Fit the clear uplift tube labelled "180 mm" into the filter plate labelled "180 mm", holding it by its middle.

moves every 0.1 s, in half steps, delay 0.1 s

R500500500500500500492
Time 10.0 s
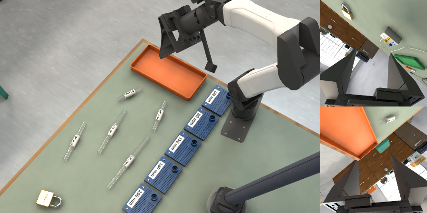C559 R503740444429569509443450435075 L436742297436559550471542414075

R498500496502498499500
R496500491502492499488
R492500477506484498500
R487500460509472496491
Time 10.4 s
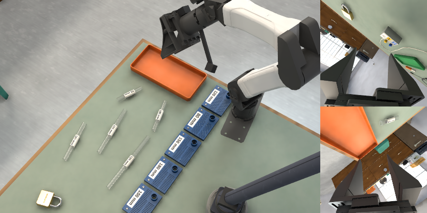C559 R502741443429570508444450433059 L436742297436559550471542414075

R480500437514458496500
R474500418518446497492
R468498400523438497500
R463500388525432498500
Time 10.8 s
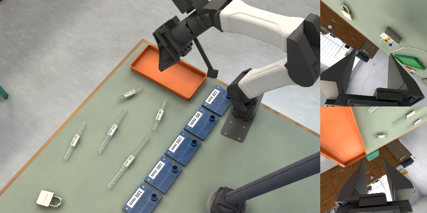C559 R499741433430571496460457419042 L436742297436559550471542414075

R460502380526430500500
R460506380524428501500
R463510383525428502500
R461512384524426505500
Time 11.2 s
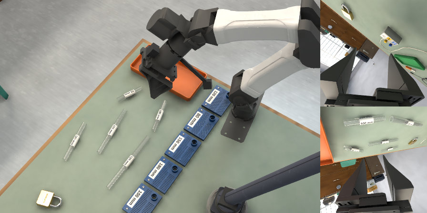C559 R491742408438574475506472404042 L436742297436559550471542414075

R464516389525426507500
R463520394523426508500
R468526405521428508500
R472528419519432509500
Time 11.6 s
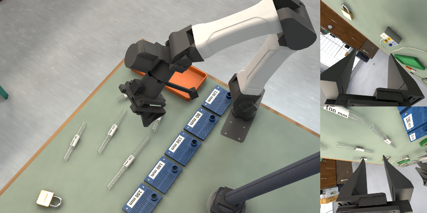C559 R485745390448576461545486412042 L436742297436559550471542414075

R475528437517440510500
R480526452513448510500
R484522468508466508500
R488520477503482503500
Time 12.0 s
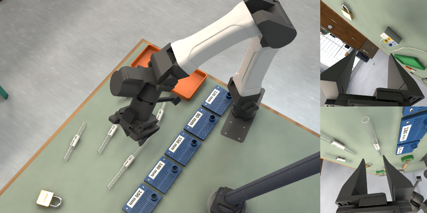C559 R480751377462579451578499438042 L436742297436559550471542414075

R491512484
hold
hold
R496498495
R493502488499498503500
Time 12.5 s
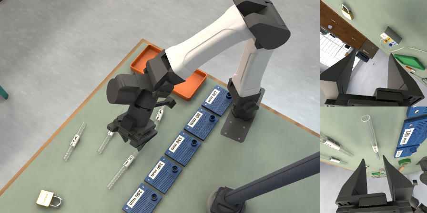C559 R479753375464579451581500441042 L436742297436559550471542414075

R487506479
R480516469494496502500
R479528466492496501500
R480536467492496501500
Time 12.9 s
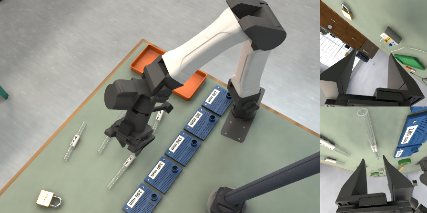C559 R477755371464578449582499442042 L436742297436559550471542414075

R487540475
R495538483497498499500
R500532489
R499526492
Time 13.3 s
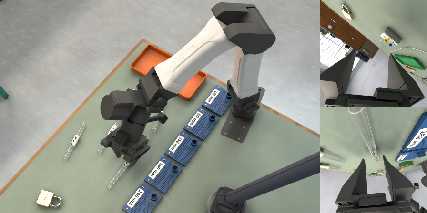C559 R474762367464576446582498443042 L436742297436559550471542414075

R499522494
hold
hold
hold
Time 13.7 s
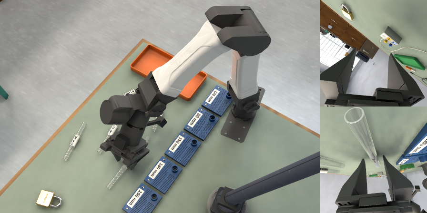C559 R474764367465576446583498444042 L436742297436559550471542414075

R504506498500500500460
R504506498500500500460
R502504499499500498463
hold
hold
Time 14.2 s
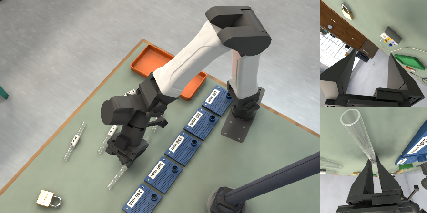C559 R474765366465576445583497444013 L436742297436559550471542414075

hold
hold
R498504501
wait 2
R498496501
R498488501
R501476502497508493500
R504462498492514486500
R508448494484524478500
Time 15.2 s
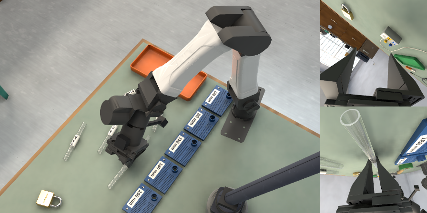C559 R475764366466577445582495443013 L436742297436559550471542414075

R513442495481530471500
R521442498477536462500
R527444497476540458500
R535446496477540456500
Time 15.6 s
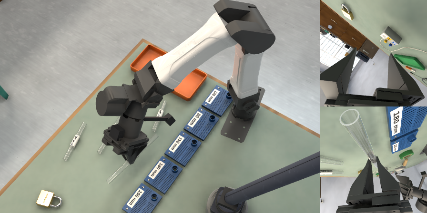C559 R477755366471576443568474431014 L436742297436559550471542414075

R541446494477540456500
R542446495477542456500
R542448497479542455500
R540450498479540455500
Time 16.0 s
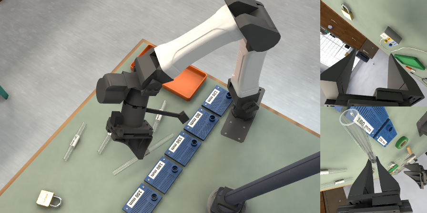C559 R484747365477576439541451423013 L436742297436559550471542414075

R542454495479540455500
R543456495480542452500
R545462494480540452500
R546466496481540451500
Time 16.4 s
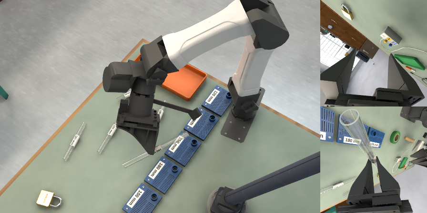C559 R492737364483573434498433426013 L436742297436559550471542414075

R545470498481540450500
R540474498483540449500
R539476499483540449500
R536480498483538451500
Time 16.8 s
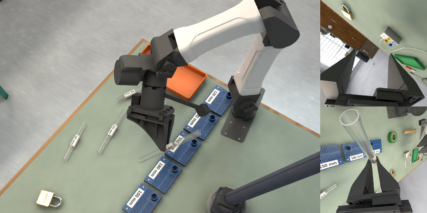C559 R500732364488570429458432440013 L436742297436559550471542414075

R533482497483538449500
R531486496483538449500
R527490497484536446500
R523494499485534450500
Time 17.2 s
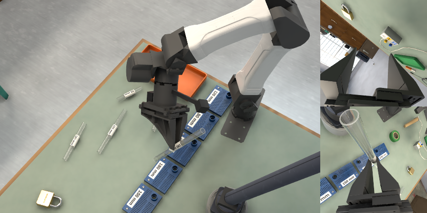C559 R506729363492565425425446461013 L436742297436559550471542414075

R517496499487532453500
R513498499488526462500
R508500499489522468500
R504502498492514477500
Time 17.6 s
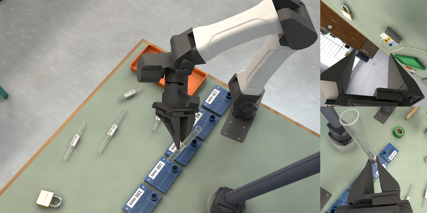C559 R510728363495561421407469482013 L436742297436559550471542414075

R502502499496510486500
R500500500498504494500
hold
hold
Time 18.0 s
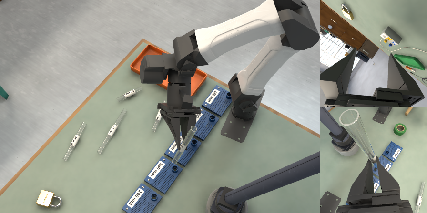C559 R510728363495559419403478490013 L436742297436559550470542414075

R501502502
R501506502
R501514502497500499500
R499522503497498497500
R498530505495494498500
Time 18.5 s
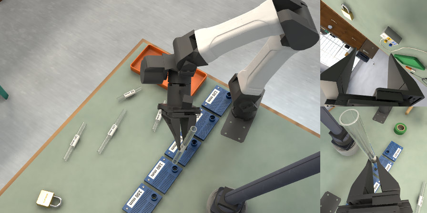C559 R510729363496559419403479490013 L436742297436559550471542414075

R498534505
R500534504497496499500
R501528502497496499500
R501520502
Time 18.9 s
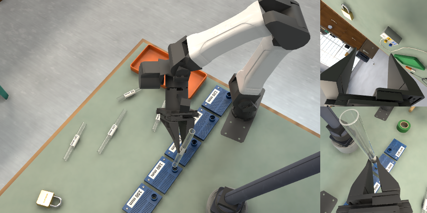C559 R510736364499558418403479487013 L436742297436559550471542414075

R501512502
R500506500
hold
hold
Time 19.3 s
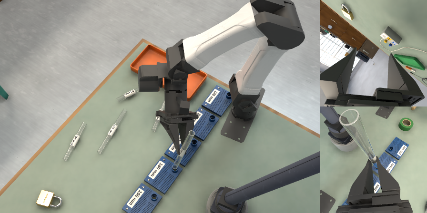C559 R510738364500557418403480486013 L436742297436559550471542414075

hold
R500510500
R499518498500498500500
R500520500
R501516502502498499500
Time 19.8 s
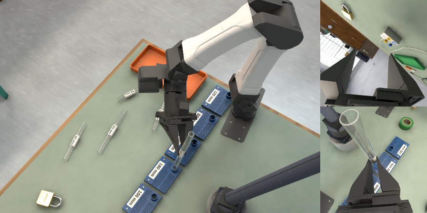C559 R510740364500557418403480485013 L436742297436559550471542414075

R513512499502498495500
R520510500502498488500
R527512502502498484500
R531514502503498481500
